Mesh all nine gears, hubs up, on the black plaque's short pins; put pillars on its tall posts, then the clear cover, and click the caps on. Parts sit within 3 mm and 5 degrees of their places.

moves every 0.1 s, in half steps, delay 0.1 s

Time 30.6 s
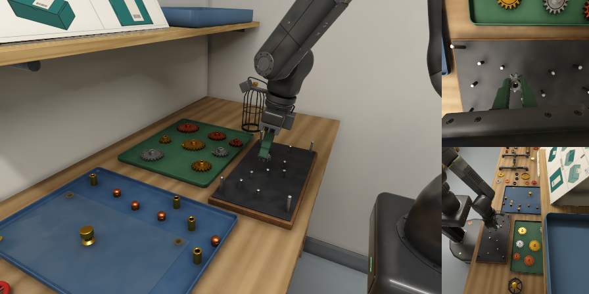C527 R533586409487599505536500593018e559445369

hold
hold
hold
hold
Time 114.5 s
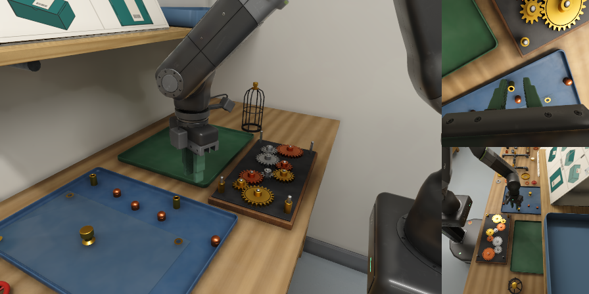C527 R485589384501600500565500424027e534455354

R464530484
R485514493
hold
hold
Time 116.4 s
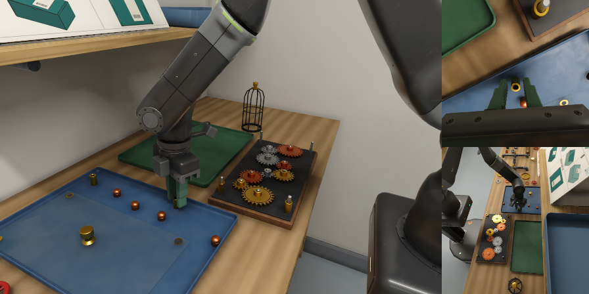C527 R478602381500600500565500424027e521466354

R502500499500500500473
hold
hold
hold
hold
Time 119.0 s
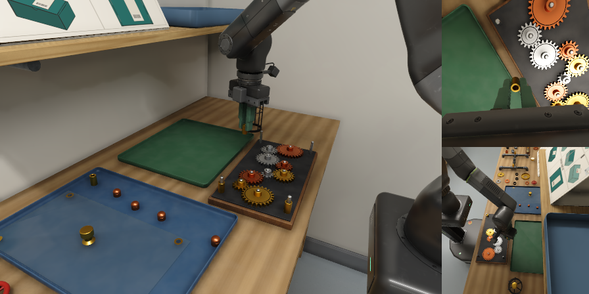C527 R523580441500600500565500424015e553455384

R558496574
R547498557
R533498541
R516498520
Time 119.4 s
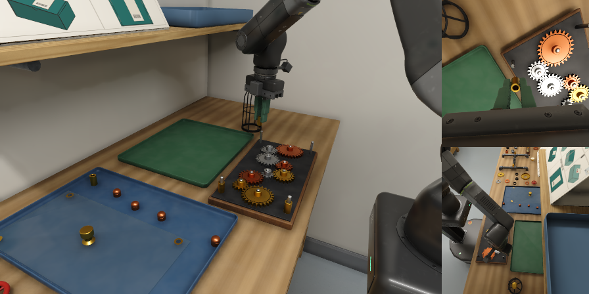C527 R535581457500600500565500424015e558458393

R506498504
hold
hold
hold
hold
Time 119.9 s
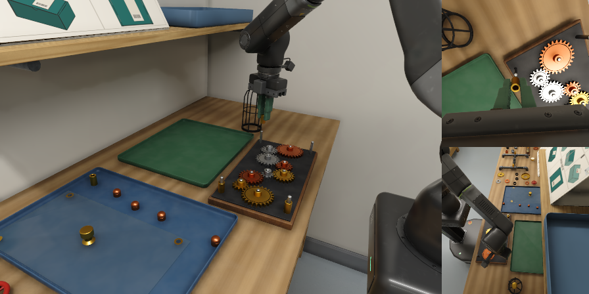C527 R537580460500600500565500424015e559459395

R499498496
R498498494
hold
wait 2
R502518499
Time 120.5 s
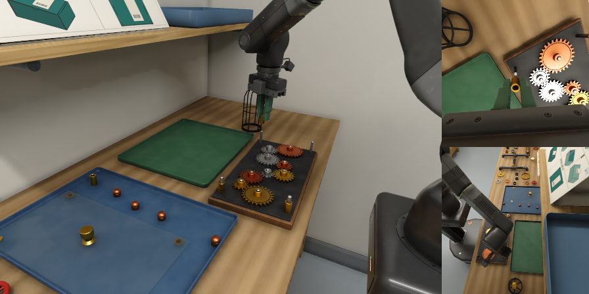C527 R537580459500600500565500424015e559459395

R504538499
R504542499
R501534497
R501532497
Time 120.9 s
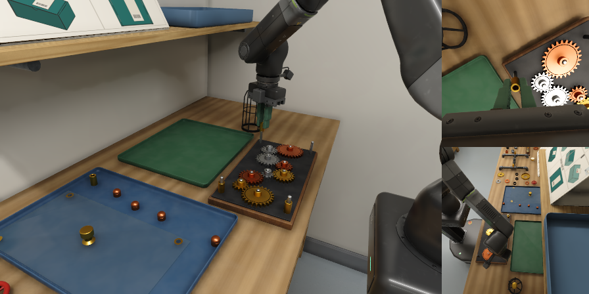C527 R537589459500600500565500424015e557463399

R499534498
R499532498
R499526498
R501518497
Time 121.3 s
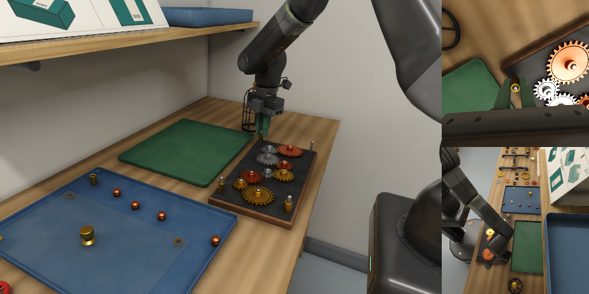C527 R537596459500600500565500424015e555467402

R501512497
hold
R501500497
hold
hold
R501500497500500500512
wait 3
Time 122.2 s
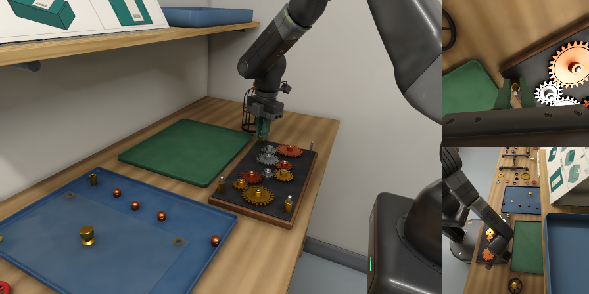C527 R537598459500600500565500424015e554468403

hold
hold
R501472497
R501428497
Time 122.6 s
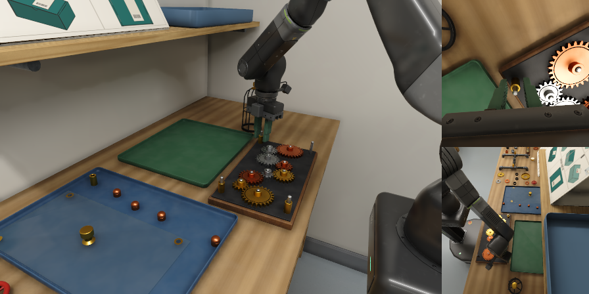C527 R537598459500600500565500424027e555467402

R488412492502496499500
R466432479502488499500
R442460466503478497500
R424482458504472494500
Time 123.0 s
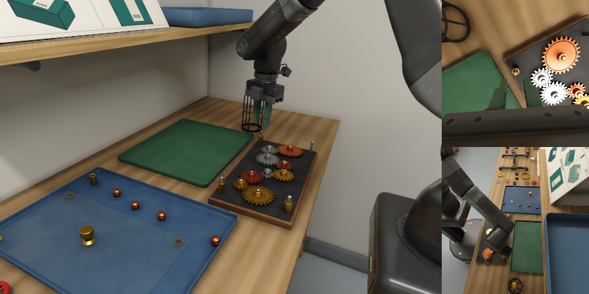C527 R532582457501600501569500428027e555459393

R416498453507468495500
R413512450507466495500
R410518449507466495500
R408524449507466497500
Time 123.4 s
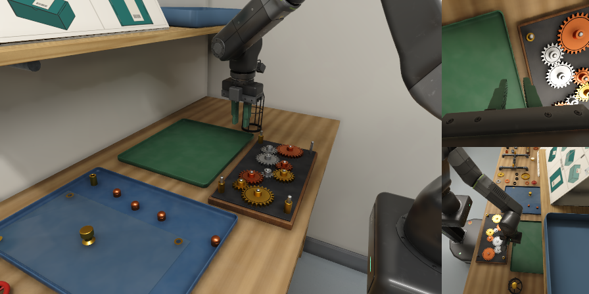C527 R514583447504600506585500447027e544461385

R408526449507464497500
R408526449507464497500
R406526450508466499500
R408526449508466499500
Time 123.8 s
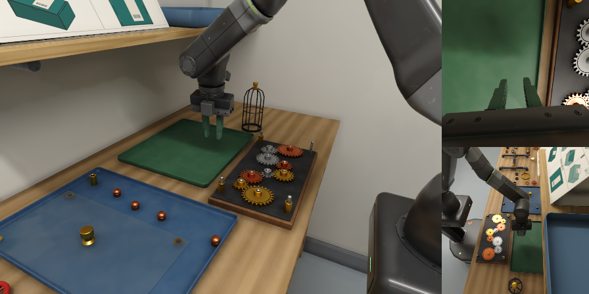C527 R493589436504599513596500471027e532466378

R408524449508466499500
R408520449509466501500
R408516449509466501500
R406510450509464501500
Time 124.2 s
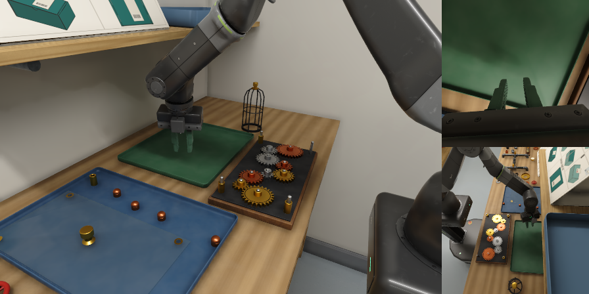C527 R475594426502598519600500494027e523471372

R406504450510464503500
R406500450508466503500
R406496450508466503500
R406496450508466503500
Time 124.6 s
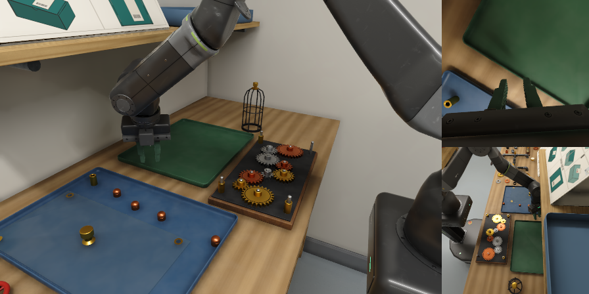C527 R451595414494596526597500523027e513478362

R408492449508466503500
R411492452508468503500
R425492460506472504500
R444494470503478503500
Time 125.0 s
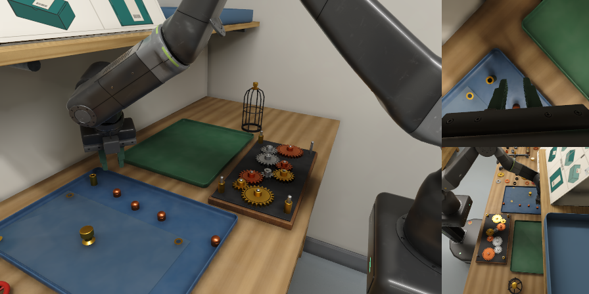C527 R433594405486595529590500544027e508483356

R467494480503486503500
R486496492501494502500
R499496498
hold
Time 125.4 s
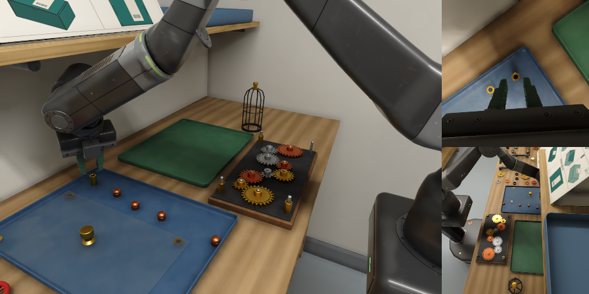C527 R425594400482594529584500554027e506486353

hold
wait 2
R503498503
hold
hold
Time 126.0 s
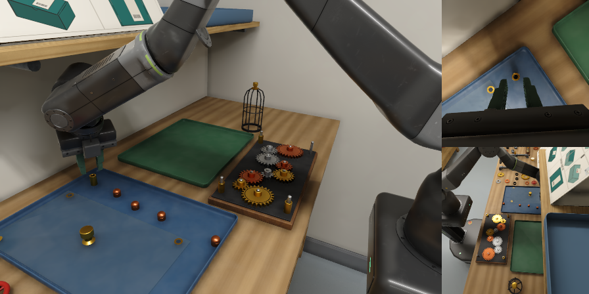C527 R425593400481594529584500554027e506486354

hold
R500516506
R496532512
R494534513
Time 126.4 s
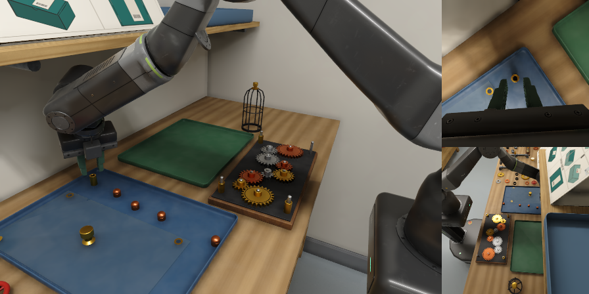C527 R425596401482594529584500554027e505487354

R497524510
R500514504
R501506502
hold
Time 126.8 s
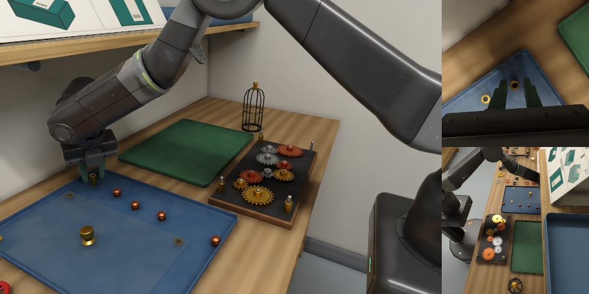C527 R424601403482594529584500554027e503492355

R503498501500500500473
hold
hold
hold
R500496500
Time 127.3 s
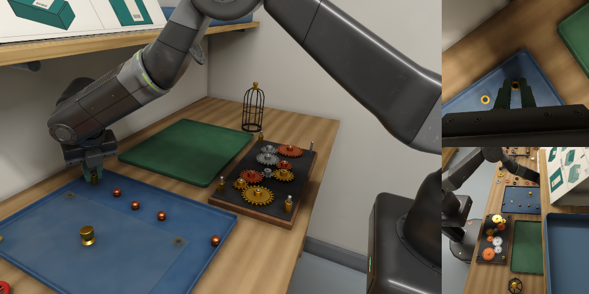C527 R424601403482594529584500554015e503492356

R500480500
R506462500
R530454506501498502500
R557462515500494500500
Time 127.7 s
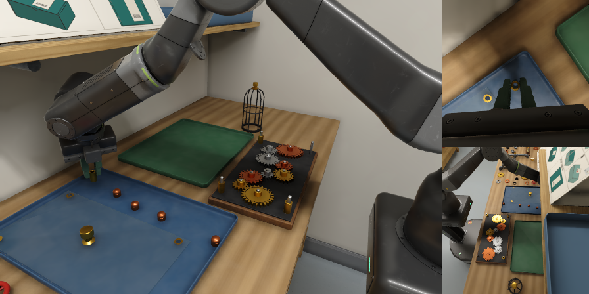C527 R424597403482594529584500554015e504489355

R579480522500492500500
R593500525500492500500
R602502528500490500500
R605496529499490498500
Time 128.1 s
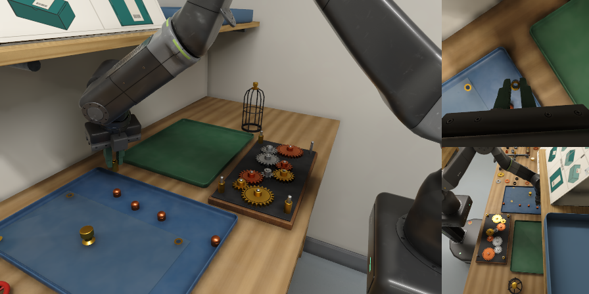C527 R439593407479594528581500559015e513477358

R607490528499490498500
R607486528500490500500
R609482527500490500500
R607480528500490500500
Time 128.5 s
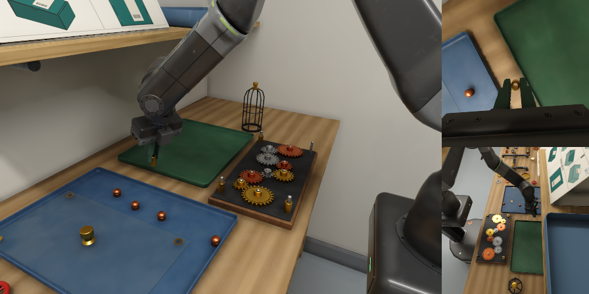C527 R462591413477594526576500565015e524466363

R606478526502490499500
R606476526501490497500
R607476528499490498500
R605478529500488500500
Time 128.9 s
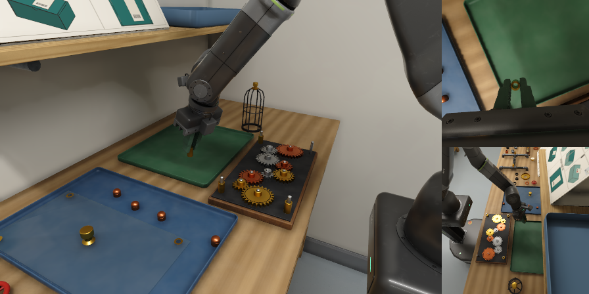C527 R488586420475594524570500572015e541454368

R607482528500488500500
R606484526500490500500
R604488527499490498500
R604492527501490497500
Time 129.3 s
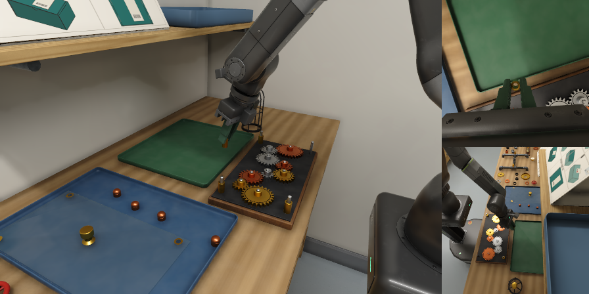C527 R508583426473594522564501576015e551449371

R607494528501490497500
R607496528500488500500
R606498526500488500500
R606498526502488499500
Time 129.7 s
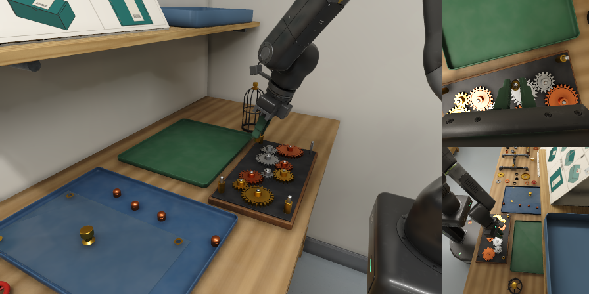C527 R531582432472594520558501581015e564446376

R608498525501488497500
R606500526499490498500
R602500526499490498500
R595500524502490499500
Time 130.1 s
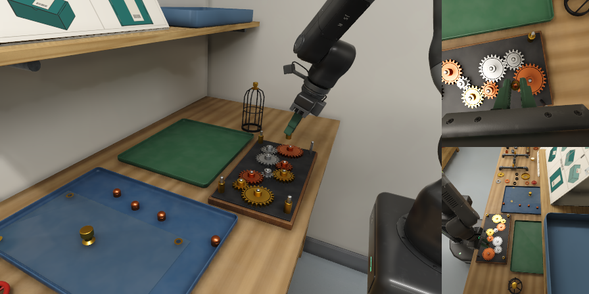C527 R557582439470594517551501586015e580445383

R575498519502492499500
R552498512499494498500
R526498505
hold
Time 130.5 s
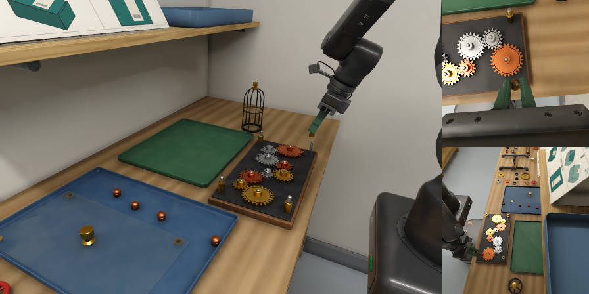C527 R572582443469594515546501589015e586446386

R499498498
hold
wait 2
R499500496
hold
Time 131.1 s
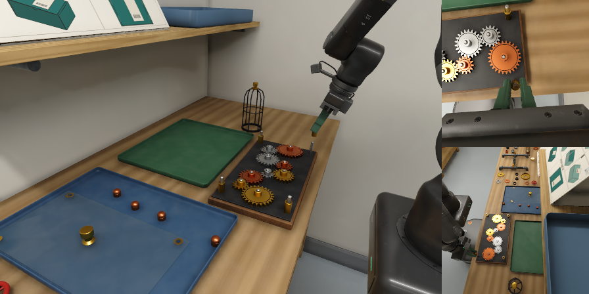C527 R572582443470594515546500589015e586446386

R499500496
hold
R499498498
hold
R499504498
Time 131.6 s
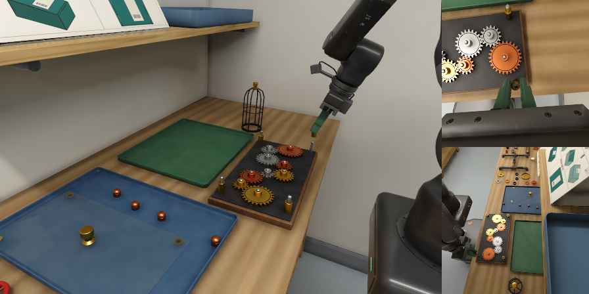C527 R572582442470594515546500589015e586446386

R499516498
R499526498
R499532498
R499534498
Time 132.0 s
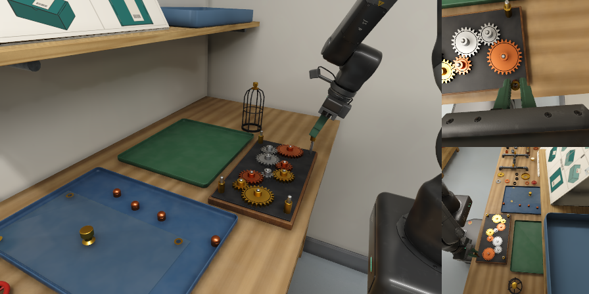C527 R572586442470594515546500589015e585447389

R499534498
R499532498
R501528497
R501522497
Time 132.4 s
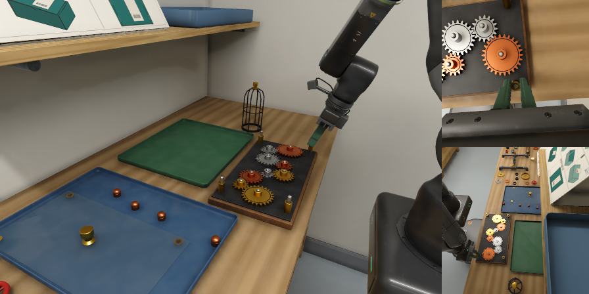C527 R572594442470594515546500589015e584453397

R499516498
R499510498
hold
hold
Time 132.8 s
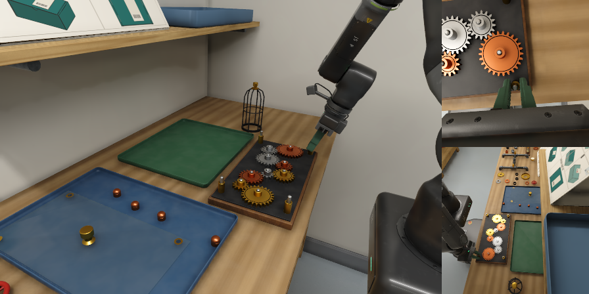C527 R572597442470594515546500589015e584454399

R499502498500500500512
hold
hold
hold
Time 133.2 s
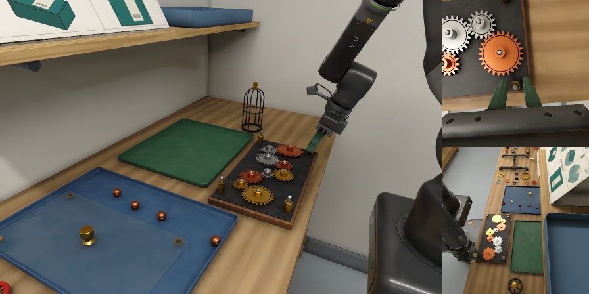C527 R572597442469594515546500589027e584454399

R501494497
R501476497
R499456498
R488448496
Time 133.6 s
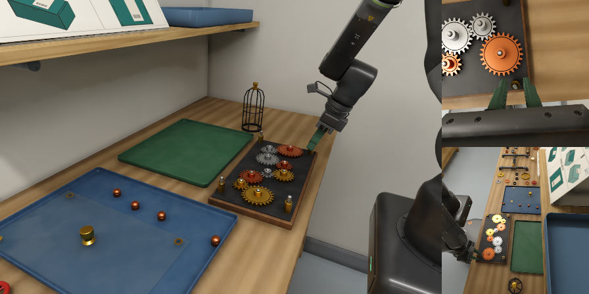C527 R572594442470594515546500589027e584453398

R475452490500500500509
R453464484
R432478479
R411488474
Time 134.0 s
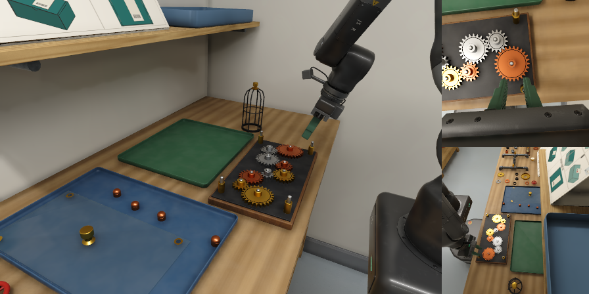C527 R564585440470594516546500589030e582447388

R400492467
R396496462
R395500459
R398502455
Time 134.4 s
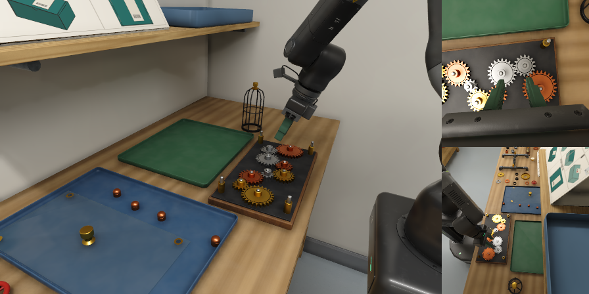C527 R540584432470594516546500589036e568446380

R399504453
R400504450
R401504448
R404504444
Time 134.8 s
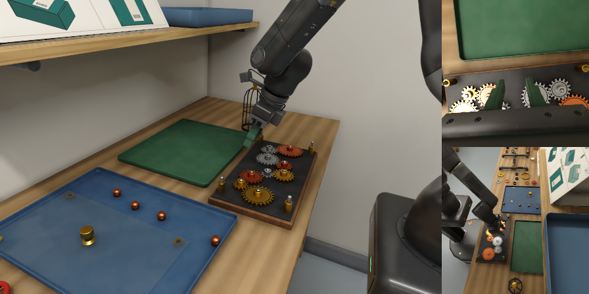C527 R517585422470594516546500589036e556448373

R406506444
R407506441
R408506438
R411508433
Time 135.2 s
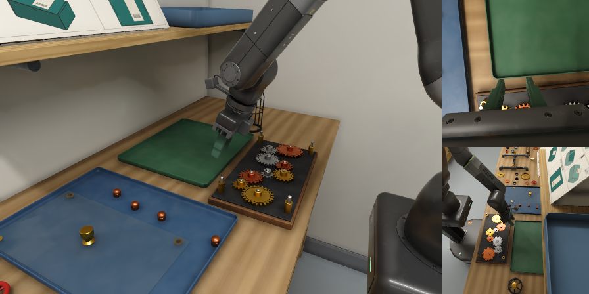C527 R497587409470594516546500589036e544451365

R412510433
R416508429
R419508426
R420508425
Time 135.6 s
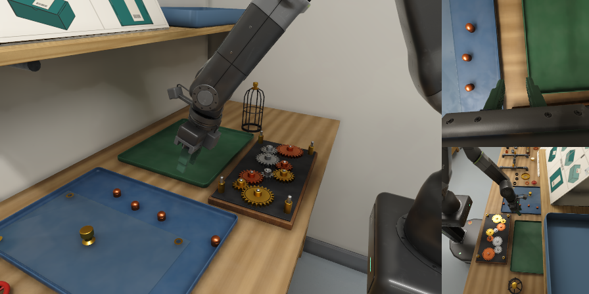C527 R480589396470594516546500589036e536454358

R420510423
R423508420
R426508419
R428506418
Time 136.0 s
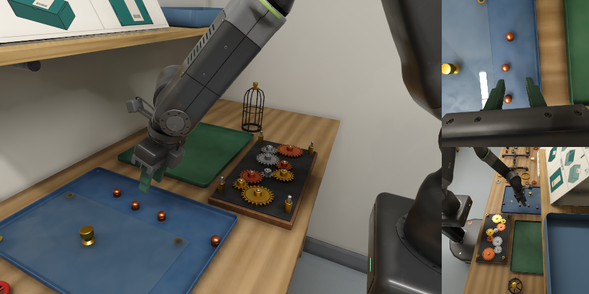C527 R460591376470594516546500589036e525460345

R430506417
R437504417
R442502421
R455502438
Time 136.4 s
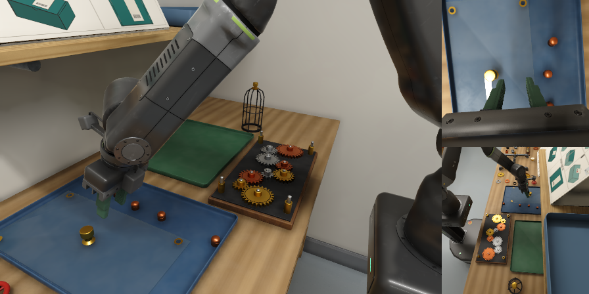C527 R447592361470594516546500589036e520464337

R469502456
R485500478
hold
R503498501
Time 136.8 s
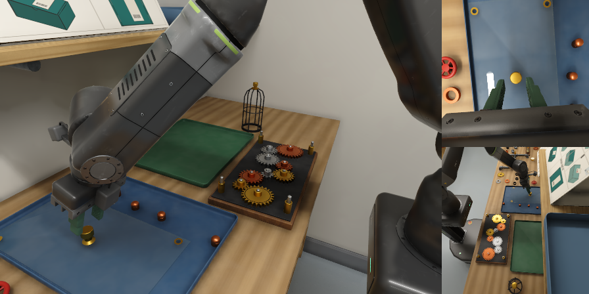C527 R441593352470594516546500589036e517468331

hold
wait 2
R503498503
R505498502
hold
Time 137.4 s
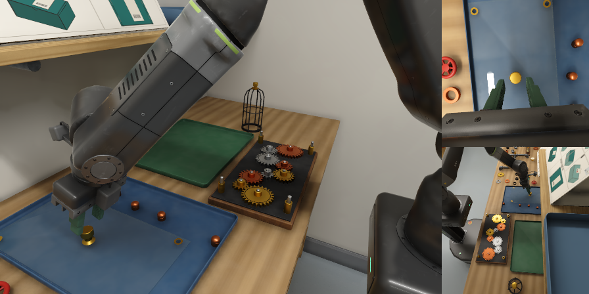C527 R441593353470594516546500589036e517468331

R503496501
hold
hold
R525482488
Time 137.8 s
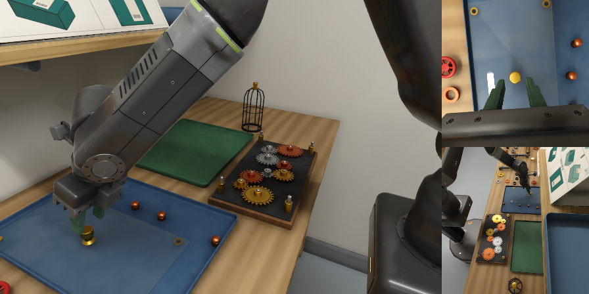C527 R441593353470594516546500589036e517467331

R549466477
R560456471
R557462474
R535476485
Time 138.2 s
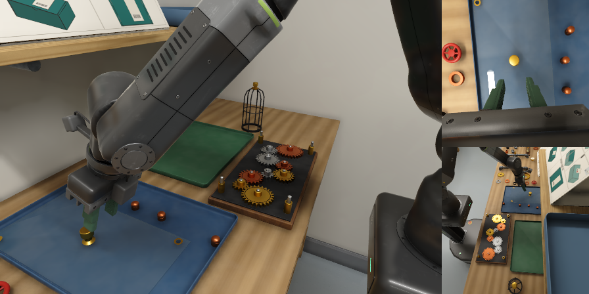C527 R451586348469594516546500589036e525460329

hold
hold
hold
R479516512500514500500
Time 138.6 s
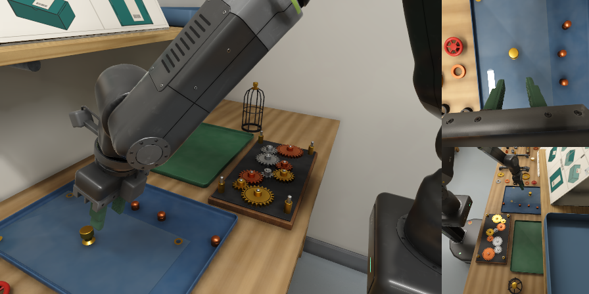C527 R453584347470594516546500589036e528457328

R455532521500530500500
R443542526500534500500
R448538526500532500500
R465536522501520502500
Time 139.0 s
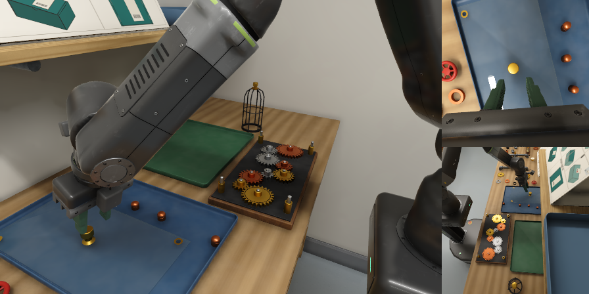C527 R444591351474594521563500578036e520465328

R483536513
R493530509
R497524508500500500500
R498514505
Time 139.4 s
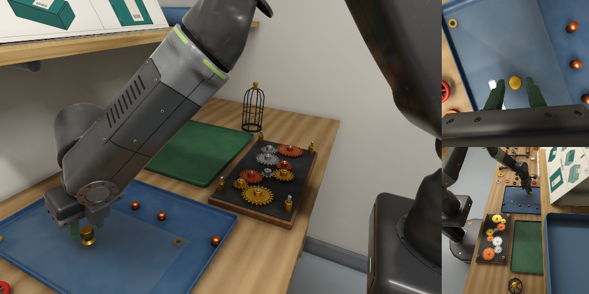C527 R439599354475594523567500574036e513473329

R499506503
hold
R502498499
R502498499500500500464
hold
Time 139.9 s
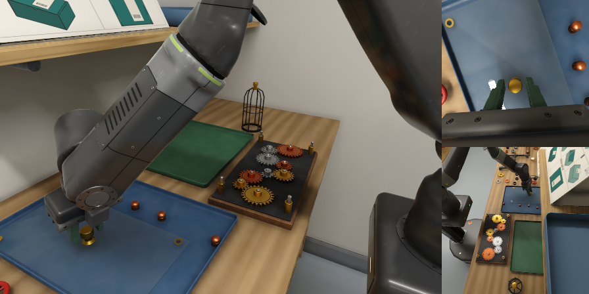C527 R439601354475594523567500574036e511475330

hold
hold
hold
hold
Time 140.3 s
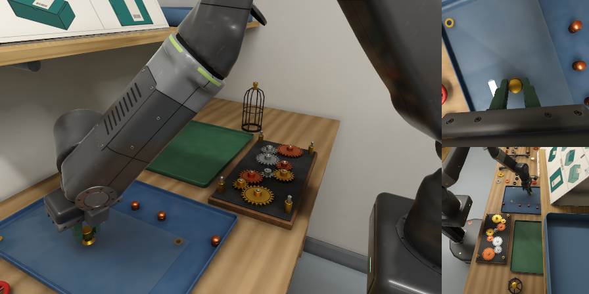C527 R439601354475594523567499574023e511475330

R503494501
R503474501
R505450502
R522442513499508503500
R545448528501520502500
